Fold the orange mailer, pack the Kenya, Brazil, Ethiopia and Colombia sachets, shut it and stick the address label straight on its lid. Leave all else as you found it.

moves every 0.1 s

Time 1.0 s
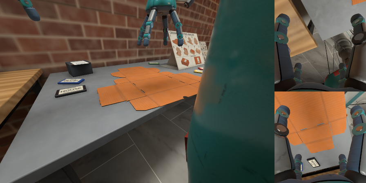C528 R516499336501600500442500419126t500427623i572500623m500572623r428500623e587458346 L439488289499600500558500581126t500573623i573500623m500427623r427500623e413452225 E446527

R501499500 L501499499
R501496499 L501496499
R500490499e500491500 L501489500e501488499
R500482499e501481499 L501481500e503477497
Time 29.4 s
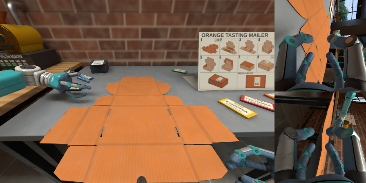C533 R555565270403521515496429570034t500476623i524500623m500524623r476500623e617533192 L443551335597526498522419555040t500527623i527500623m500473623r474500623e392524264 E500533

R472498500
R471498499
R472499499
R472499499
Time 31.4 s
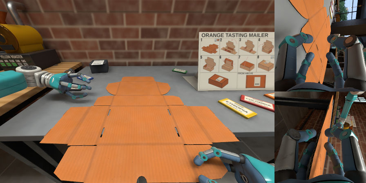C533 R535565269403520516497428570026t500481623i520500623m500520623r480500623e610538193 L443552335597526498522419555040t500527623i527500623m500473623r474500623e393524265 E500533

Rt500505500i496500500m500496500r505500500 L500500500
Rt500505500i496500500m500496500r505500500 L500501500
Rt500505500i495500500m500495500r505500500 L501501500
Rt500505500i495500500m500495500r505500500 L501501501
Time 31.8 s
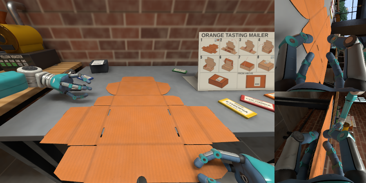C533 R535565269403520516497428570015t500487623i515500623m500515623r486500623e610538193 L443553335597526498522419555040t500527623i527500623m500473623r474500623e393524265 E500533

Rt500505500i495500500m500495500r505500500 L500501501
Rt500505500i495500500m500495500r506500500 L500501500
Rt500505500i495500500m500495500r506500500
Rt500500499i497500500m500495500r506500500 L501500500500501500500
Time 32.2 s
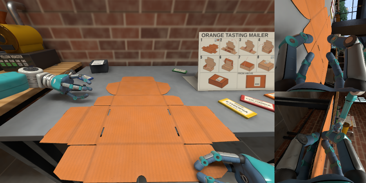C533 R535565269403520516497428570006t500491624i511500624m500511624r490500624e610538193 L443553336597526498522419555040t500527623i527500623m500473623r474500623e394524266 E500533

R500502499503500500500t500502499i498500499m500498499r503500499 L501501500
R500505499507500500500t500513493i483500490m500484490r517500489 L501501500
R500506499509500500500t500523485i470500477m500472477r530500475 L501501500
R500507500510500500500t500527478i463500466m500465467r536500465
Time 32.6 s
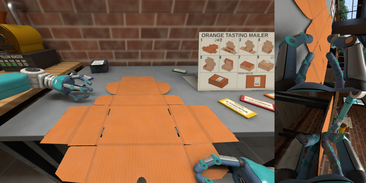C533 R535567269403518518497421562002t500494623i509500623m500509622r493500623e608539192 L444554336597526498523419555040t500527623i527500623m500473623r474500623e395524267 E500533

R500507500509500500500i465500468 L501500500
R500506500508500500500t500525480r534500468 L500501500
R500505500506500499500 L500501500
R500504500505500499500 L501501500
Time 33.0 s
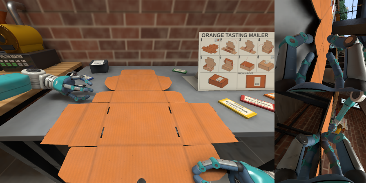C533 R535570269403516520497415552001t500494622i508500622m500508622r494500622e605540191 L444555336597526498523419554040t500527623i527500623m500473623r474500623e395524267 E500533

hold
L500499500
hold
hold
L514504501495501500500
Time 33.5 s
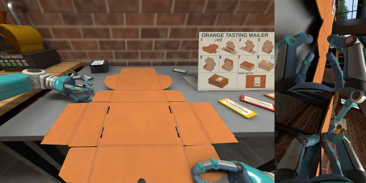C533 R535570269403516521497414551001t500494622i508500622m500508622r494500622e604540191 L444555336597526498523419555040t500527623i527500623m500473623r474500623e396524267 E500533

L528508502491503500500
L536504502493504500500
L536500501497503501500
L536499500499503501500
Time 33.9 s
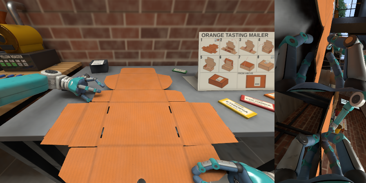C533 R535570269403516521497414551001t500494622i508500622m500508622r494500622e604540191 L458558337596525491526425561040t500527623i527500623m500473623r474500623e405524273 E500533

L534499500500503500500
L521499500500502500500
L507499500
L500498500
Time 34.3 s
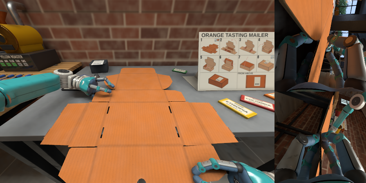C533 R535570269403516521497414551001t500494622i508500622m500508622r494500622e604540191 L468558337596526487528425560040t500527623i527500623m500473623r474500623e410524275 E500533

hold
Lt500495500i495500500m500505500r504500500
Lt500494500r505500500
Lt500494500i495500500m500506500r505500500
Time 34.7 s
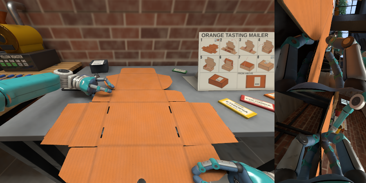C533 R535570269403516520497414551001t500494622i508500622m500508622r494500622e604540191 L468558337596526487528425560032t500522624i523500623m500477623r477500623e410524275 E500533

Lt500494500i494500500m500506500r505500500
Lt500494500i494500500m500506500r505500500
Lt500494500i494500500m500506500r505500500
Lt500494500i494500500m500506500r506500500
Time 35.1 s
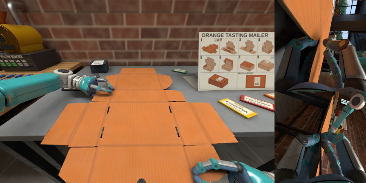C533 R535570269403516520497414551001t500494622i508500622m500508622r494500622e604540191 L468558337596526487528425560018t500515624i517500624m500483624r482500623e410524275 E500533

Lt500494500i494500500m500506500r506500500
Lt500494500i494500500m500507500r506500500
Lt500494499i494500499m500501499r506500499
Lt500494500i494500500r506500500
